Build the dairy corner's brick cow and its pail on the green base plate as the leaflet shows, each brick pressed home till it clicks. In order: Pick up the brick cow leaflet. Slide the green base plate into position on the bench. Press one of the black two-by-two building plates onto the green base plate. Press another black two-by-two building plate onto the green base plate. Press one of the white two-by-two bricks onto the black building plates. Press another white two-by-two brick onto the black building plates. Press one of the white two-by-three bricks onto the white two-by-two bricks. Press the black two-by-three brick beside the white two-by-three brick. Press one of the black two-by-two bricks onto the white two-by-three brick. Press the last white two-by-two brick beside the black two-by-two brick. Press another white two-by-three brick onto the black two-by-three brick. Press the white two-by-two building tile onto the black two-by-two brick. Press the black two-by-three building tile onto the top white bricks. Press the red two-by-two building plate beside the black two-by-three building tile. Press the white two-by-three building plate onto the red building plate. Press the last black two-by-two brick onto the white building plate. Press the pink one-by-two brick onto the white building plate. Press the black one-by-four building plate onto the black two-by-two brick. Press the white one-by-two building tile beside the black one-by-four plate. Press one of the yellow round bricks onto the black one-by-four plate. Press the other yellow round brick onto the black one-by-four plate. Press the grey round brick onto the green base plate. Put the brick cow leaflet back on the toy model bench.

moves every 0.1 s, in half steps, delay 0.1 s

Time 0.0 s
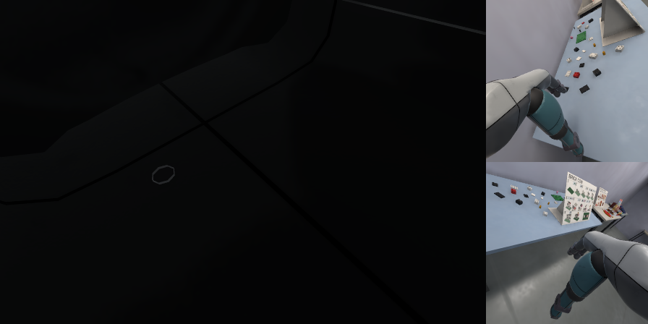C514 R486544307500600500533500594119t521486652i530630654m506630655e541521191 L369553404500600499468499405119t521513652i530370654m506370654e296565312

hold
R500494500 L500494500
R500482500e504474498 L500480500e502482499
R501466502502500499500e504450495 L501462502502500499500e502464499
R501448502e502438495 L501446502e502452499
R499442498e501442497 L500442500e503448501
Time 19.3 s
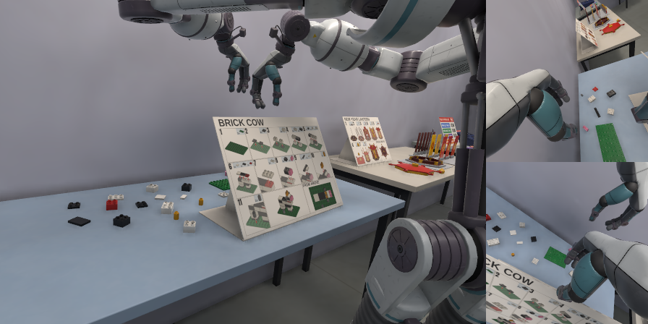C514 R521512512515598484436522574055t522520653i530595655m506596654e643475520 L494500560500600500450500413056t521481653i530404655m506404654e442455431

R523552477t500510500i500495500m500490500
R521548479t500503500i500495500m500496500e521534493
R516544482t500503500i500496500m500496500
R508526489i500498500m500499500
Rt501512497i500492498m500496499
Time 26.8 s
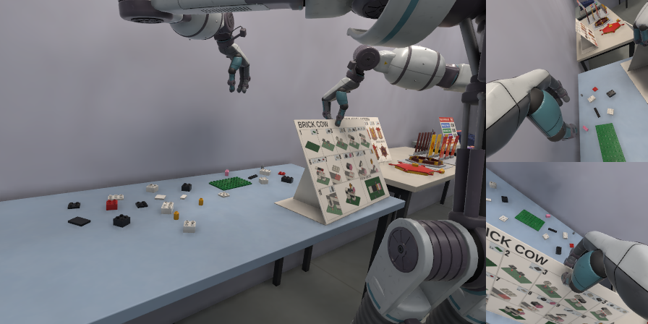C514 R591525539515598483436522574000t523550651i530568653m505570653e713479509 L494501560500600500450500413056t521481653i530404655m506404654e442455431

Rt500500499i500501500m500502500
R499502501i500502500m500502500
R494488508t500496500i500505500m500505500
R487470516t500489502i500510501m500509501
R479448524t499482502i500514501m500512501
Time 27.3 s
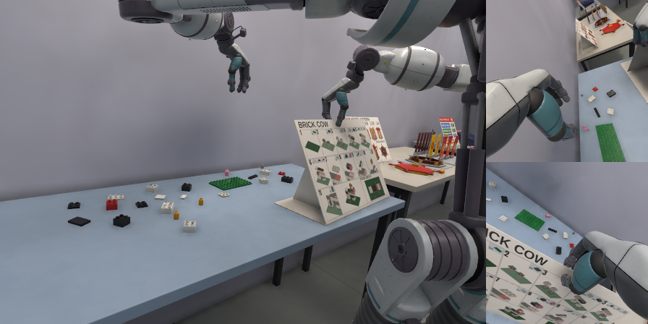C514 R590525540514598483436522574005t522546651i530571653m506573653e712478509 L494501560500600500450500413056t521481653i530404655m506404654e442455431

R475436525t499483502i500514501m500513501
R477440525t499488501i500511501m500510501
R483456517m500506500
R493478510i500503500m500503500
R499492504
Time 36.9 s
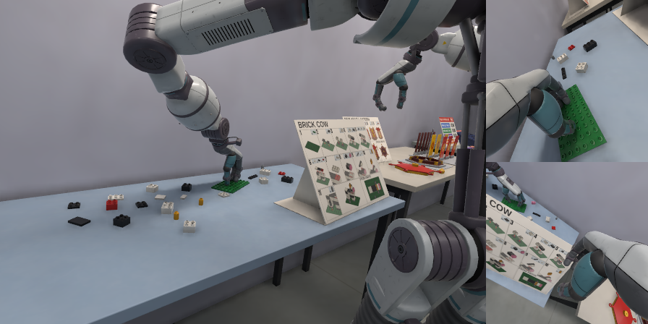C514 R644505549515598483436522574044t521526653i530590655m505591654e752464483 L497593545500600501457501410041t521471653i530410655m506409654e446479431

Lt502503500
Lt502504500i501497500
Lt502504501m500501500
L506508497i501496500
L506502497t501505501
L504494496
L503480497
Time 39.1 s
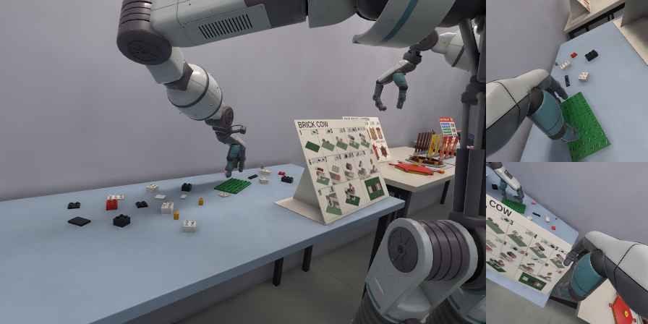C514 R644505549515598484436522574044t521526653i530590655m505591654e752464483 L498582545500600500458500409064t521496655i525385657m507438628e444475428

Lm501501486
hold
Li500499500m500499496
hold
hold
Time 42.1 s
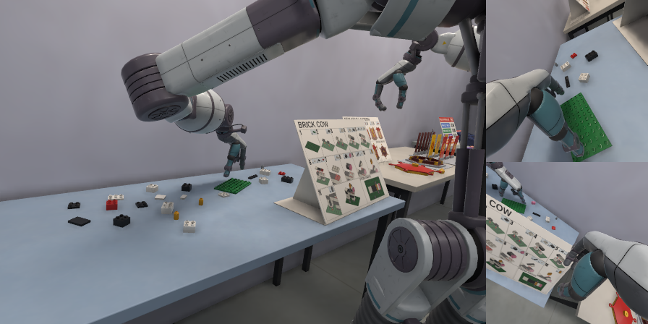C514 R644505549515598483436522574044t521526653i530590655m505591654e752464483 L498582545500600500458500409084t522514652i522372653m508446593e453505414

L455502469500482500500t500489501i500506501
L427502449500470500500t500487501i500509501
L408500436500458500500t499489500i499510500
L403500433500452500500t499489500i499507499
L408502436500450500500t500489500i500504498e479452434
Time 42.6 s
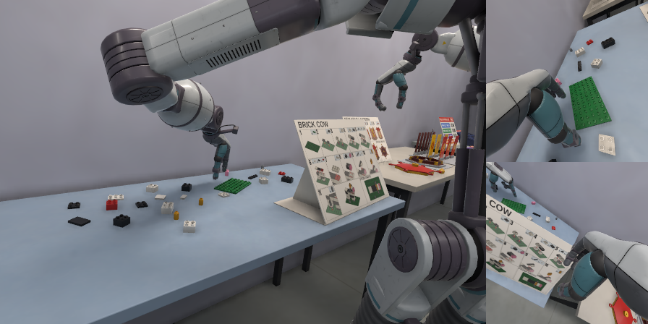C514 R644505549514598483436522574044t521526653i530590655m505591654e752464483 L481582533500600500483500401062t521498653i521386656m508446593e448496403

L412504440500448500500t500490498i500504499
L417504445499448501500t501490492i500507500
L419502448499448501500t502489484i500510496
L421502449499448501500t502491482i501511490
L424504449499446501500t501496490i502510485
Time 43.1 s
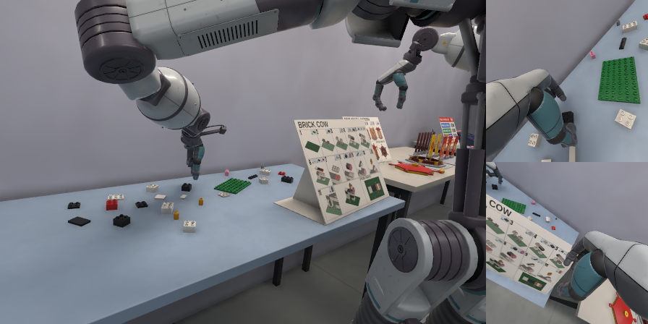C514 R644505549514598483436522574044t521526653i530590655m505591654e752464483 L458583517501600500530500405037t523480642i521398653m508446593e444486388

L422504450499446501500t501497495i503508485
L422504450499446501500t501495498i500500503m500500499
L422504450497448503500t501489497i500505505m500500497
L424504449497448503500t500500499i501502495m501500500
L422504450499446501500i501501492m500500501
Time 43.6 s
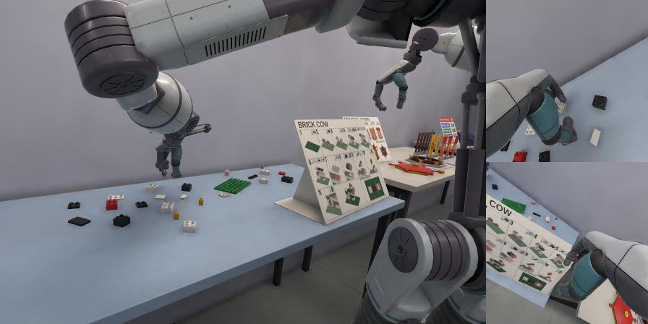C514 R644505549514598483436522574044t521526653i530590655m505591654e752464483 L437583503501600500572500430023t525470633i523408645m508445591e448492375

L422502450499446501500i501498493
L422504448497446503500t500499500i500499501e517528486
L419504448497446503500t500492498i500507500m500500497
L418504446497446503500t500500501i499500500m501500500
L415504443497446500500t500498500i500503498m500500498
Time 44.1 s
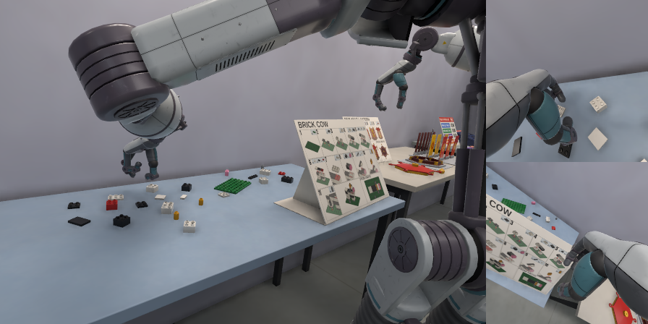C514 R644505549514598484436522574044t521526653i530590655m505591654e752464483 L416584489500600501596500473021t524470632i524411637m508445592e453500370

L412502443497446500500t500505501i500498498m500500502e508520508
L407504440499448501500e504514513
L403504436499448501500e504514516
L398506435499450501500i500499500e503514520
L403510436497454500500e500510523
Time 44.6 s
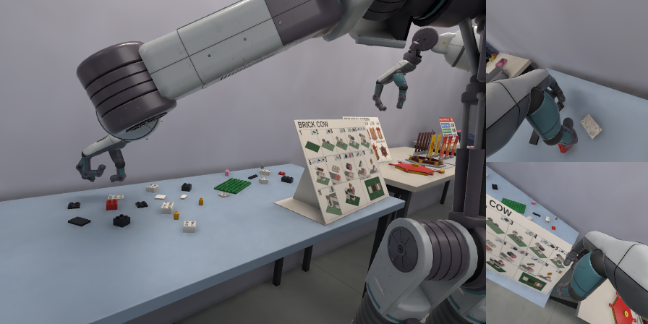C514 R644504549514598484436522574044t521526653i530590655m505591654e752464483 L392584473500600501598499520026t524474633i525409635m508446593e456505371

L428520450497466500500
L458524472499480501500
L484518487
L497508494
L500502500499500501500
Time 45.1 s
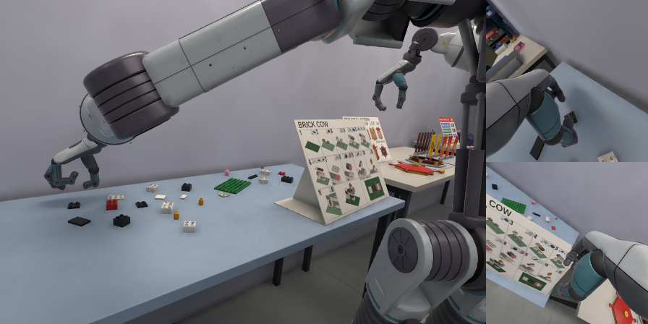C514 R644505549515598483436522574044t521526653i530590655m505591654e752464483 L378588464500600500591500541027t524474633i525409635m508445593e456508375

hold
hold
L504516493500498500500
L506532486
L506544480500498500500
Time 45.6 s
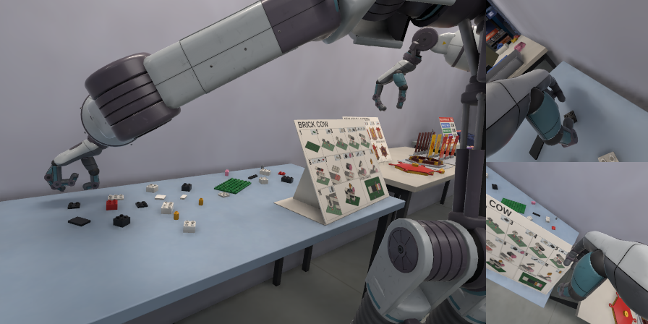C514 R644505549515598483436522574044t521526653i530590655m505591654e752464483 L379591463500600500591500541027t524474633i525409635m508445593e456509375

L506546483
L504544490
L501536496e506512508
L500522500e503504506
Le500500503
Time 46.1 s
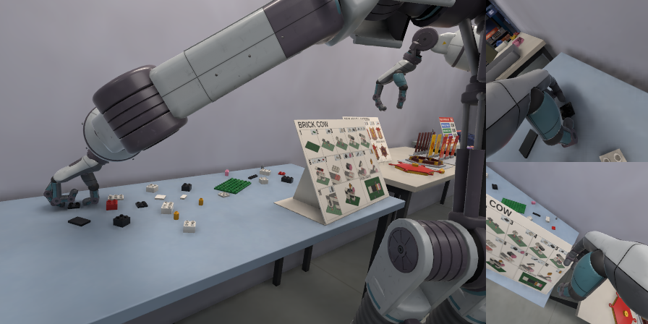C514 R644505549515598484436522574044t521526653i530590655m505591654e752464483 L380601460500600500591500542027t524474633i525409635m508445593e459513375

hold
hold
L500500500
L501498499
L500496497
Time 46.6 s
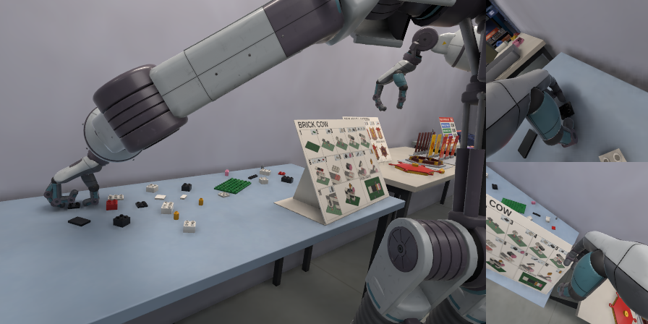C514 R644505549515598483436522574044t521526653i530590655m505591654e752464483 L380601460500600500591500542027t524474633i525409635m508445593e459513375

hold
hold
L500500500500498500500
hold
hold
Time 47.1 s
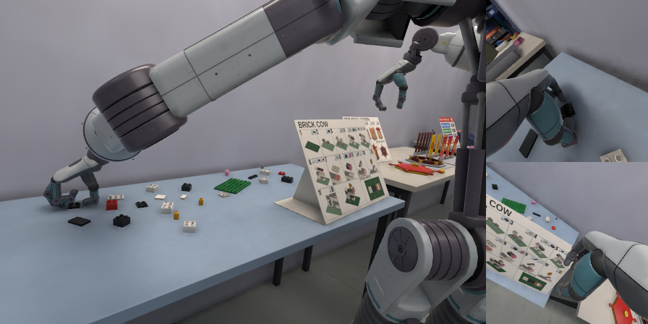C514 R644505549515598483436522574044t521526653i530590655m505591654e752464483 L380601460500600500591500542027t524474633i525409635m508445593e459513375

Lt500498500i500502500
Lt500495500i501505500
hold
Lt500496500i501505500
Li500505500
Lt500498500i500505500
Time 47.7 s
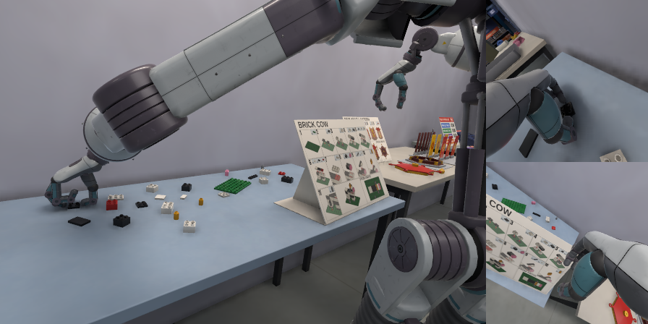C514 R644505549515598483436522574044t521526653i530590655m505591654e752464483 L380601460500600500591500542020t524470633i526414635m508445593e459513375

Li500505500
Lt500497500i501505500
Lt500497500i501505500
Li500502500
Lt500498499i500503499m500500499
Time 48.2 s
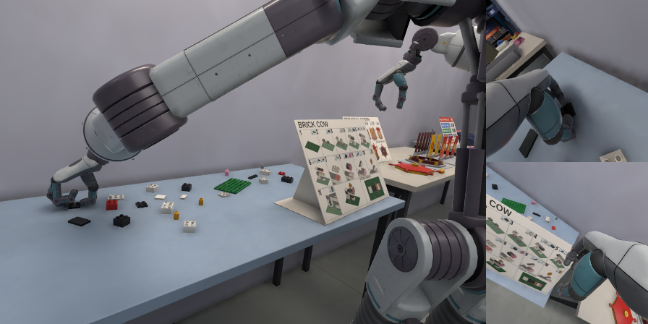C514 R644505549515598483436522574044t521526653i530590655m505591654e752464483 L380601460500600500591500542014t524467634i526421636m509445593e459513375

Lt500495498i501506497m500501496
Lt501492497i502508496
Lm500500496
Lt500491497i501510496m500500496
Li501510496m500500496
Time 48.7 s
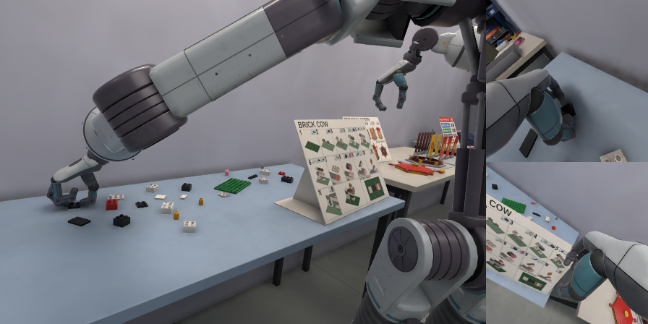C514 R644505549515598483436522574044t521526653i530590655m505591654e752464483 L380601460500600500591500542013t525466634i527421636m509446589e459513375

Lm500500496
L500498500
L501482501t501491496m500500496
L506464506500502500500
L527460521500504500500m500500496
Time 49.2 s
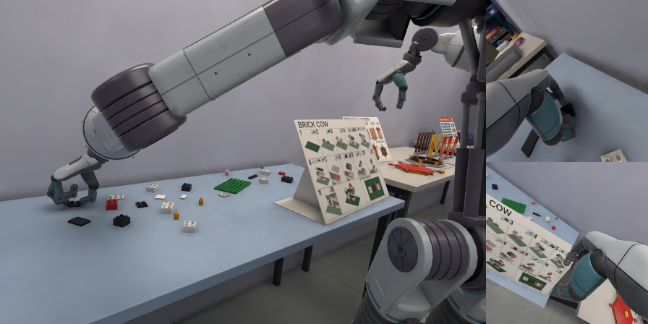C514 R644505549515598483436522574044t521526653i530590655m505591654e752464483 L380598460500600500591500543013t524467634i526421636m509446583e459512375

L552472538500508500500
L581484558500512500500m500499498e501506507
L600492572499516499500e501510516
L607498579499518499500e504514524
L609498581499520499500e507518530
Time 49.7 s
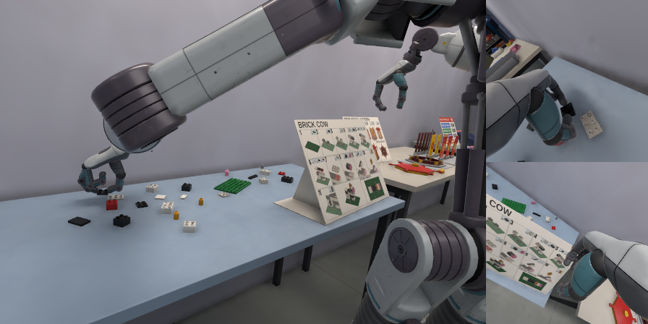C514 R644505549515598483436522574044t521526653i530590655m505591654e752464483 L398592474499600500594501533013t524467634i526421636m509445579e459512375

L609496581500522497500e507520533
L610500576500522497500e510524535
L609500578500524497500e511526540
L607494582501524499500e513524544
L609500578499524499500e515526547
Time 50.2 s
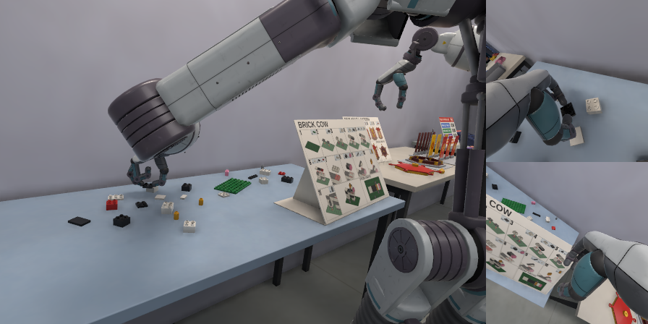C514 R644504549515598484436522574044t521526653i530590655m505591654e752464483 L427591496499600500599501513013t525467634i526421636m509445579e461518384

L607498579499526499500e518530552
L607498579500526497500e523532554
L606500578501524499500e525532557
L607496579501524499500e530530561
L609498578501524499500e532532564
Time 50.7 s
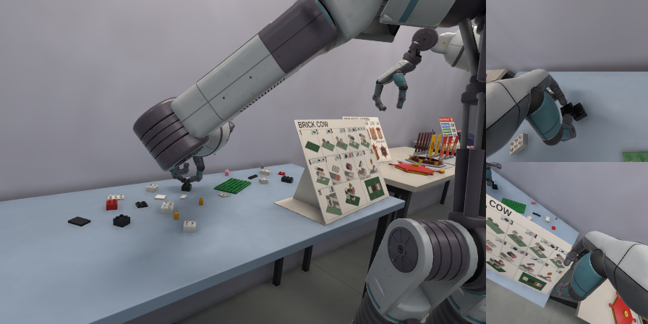C514 R644504549515598484436522574044t521526653i530590655m505591654e752464483 L456590518499600500599501490013t525467634i526421636m509445579e467526398

L607498579501522499500e538532567
L606500578501522499500e541532569
L605496582501522499500e545528574
L606502578499520499500e549528575
L600502575501516499500e551526571
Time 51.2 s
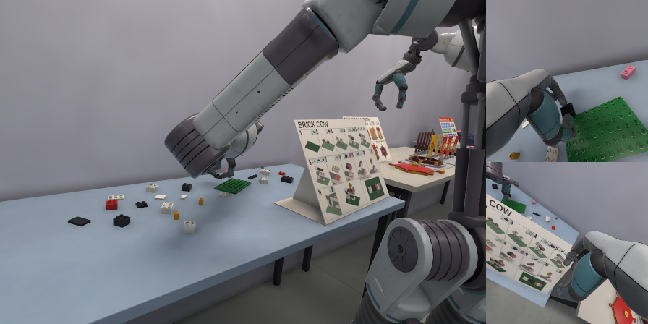C514 R644505549515597483436522574044t521526653i530590655m505591654e751464483 L485589539500600499595500470013t525467634i526421636m509445579e477534417

L588510565501512499500e549522561
L559522542501508499500
L531528523501506499500
L510524507
L501508501
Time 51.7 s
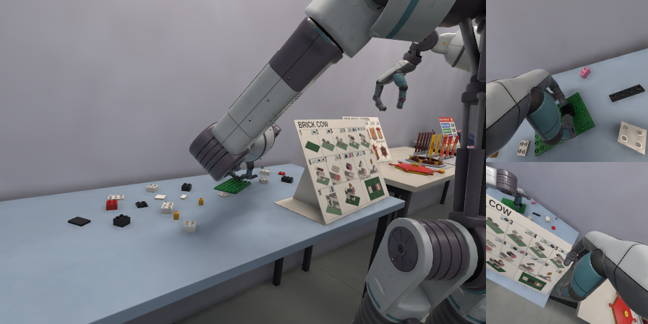C514 R644505549515598483436522574044t521526653i530590655m505591654e752464483 L502594552500600499592499461013t525467634i526421636m509445579e488539431

hold
hold
L500504503500498500500
L499506507
L499506507499498499500
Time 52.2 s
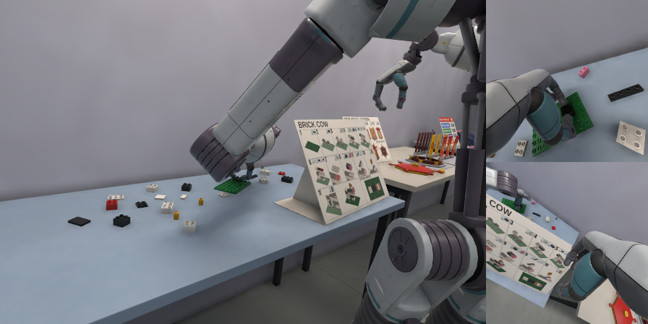C514 R644505549515598483436522574044t521526653i530590655m505591654e752464483 L502594552500600500592499462013t525467634i526421636m509445579e489540431

L497506506
L500508503
L500512500501500499500
L501514499
L501512499
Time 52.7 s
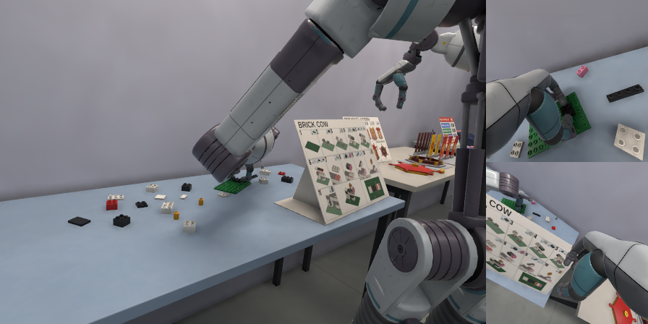C514 R644505549515598483436522574044t521526653i530590655m505591654e752464483 L502596553502600500593498462013t525467634i526421636m509445579e490540432

L501514499
hold
hold
hold
L500508500
L500502500
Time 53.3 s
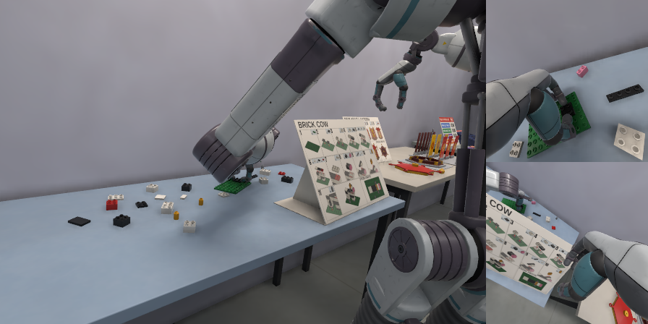C514 R644505549514598483436522574044t521526653i530590655m505591654e752464483 L502596553502600500593499462013t525466634i526420636m509445579e490541431

L500498500
L500494500
hold
L501496501
hold
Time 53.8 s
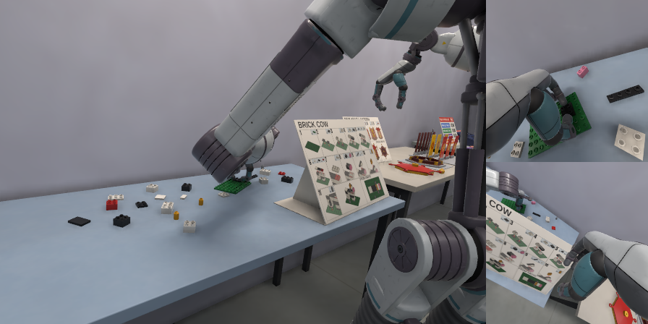C514 R644505549515598483436522574044t521526653i530590655m505591654e752464483 L502596553502600500593498462013t525466634i526421636m509445579e490541431

L500500500
hold
L503500500
hold
L503504500
L501510499499500501500
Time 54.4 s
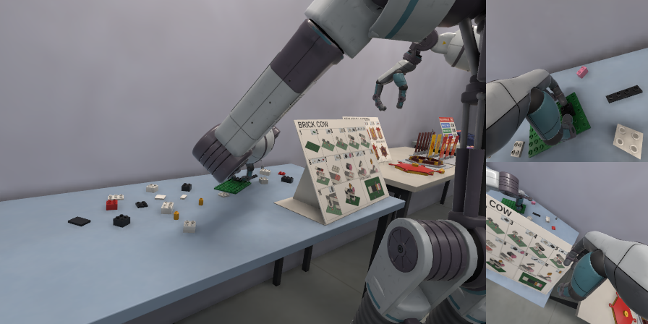C514 R644505549515598484436522574044t521526653i530590655m505591654e752464483 L502595554502600500593498462013t525467634i526421636m509445579e490541432

L501514499
L500512500
hold
hold
hold
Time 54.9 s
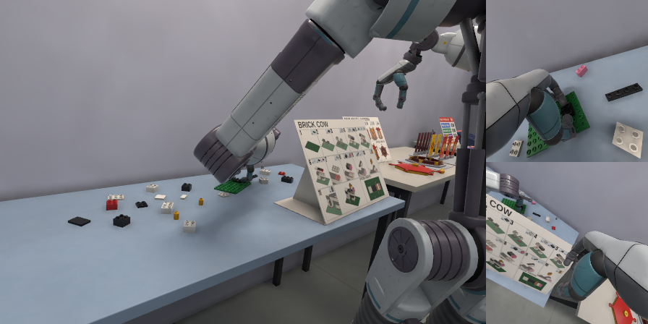C514 R644505549514598484436522574044t521526653i530590655m505591654e752464483 L503597553501600499593499462013t525466634i526421636m509445579e491541432

hold
L500504500t500493497i501507497
L500500500t500498499i500503499
Lt500501500i500499500
hold
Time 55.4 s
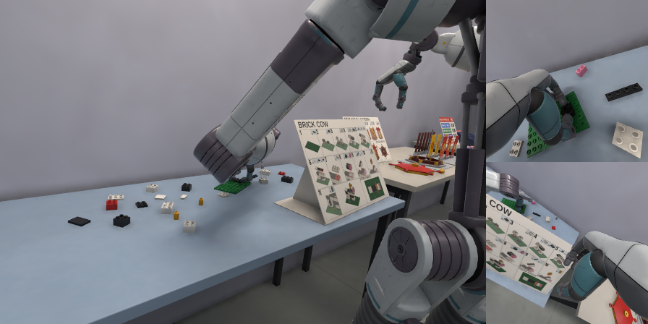C514 R644505549515598483436522574044t521526653i530590655m505591654e752464483 L503597553501600499593499462013t524466634i526421636m509445579e491541432

Lt500502500
L500498500i500498500
L499488501t500503500i499496500e489492503
L493478504500502500500t500504500i499494500m500501504
L479482510500502503500t500502500m500500507
L466492514t500500499m500500507
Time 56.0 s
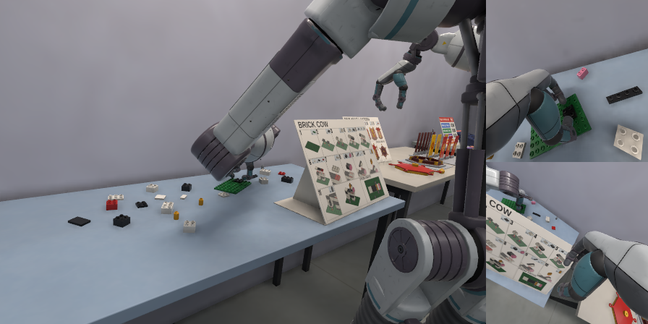C514 R644505549515598483436522574044t521526653i530590655m505591654e752464483 L502594554501600499592499462020t524471634i525415636m509446581e489540432

L463502514m500500508
L469506514i500500499m500500507
L483508508501502501500t500499500
L493510501
L500512497m500500501
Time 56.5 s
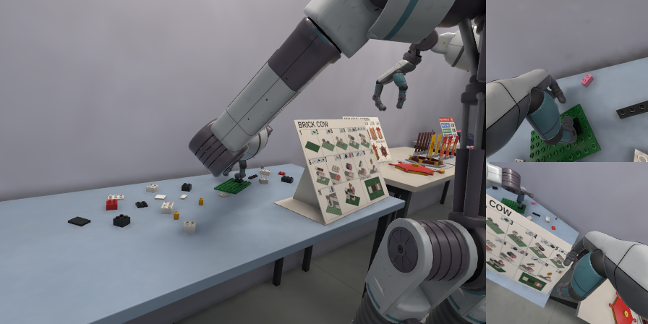C514 R644505549515598483436522574044t521526653i530590655m505591654e752464483 L494595557499600499592500461020t524470633i525414635m509446592e487538434

L501512499
L501514499
L501516499
L501520499
L500524497t500502502
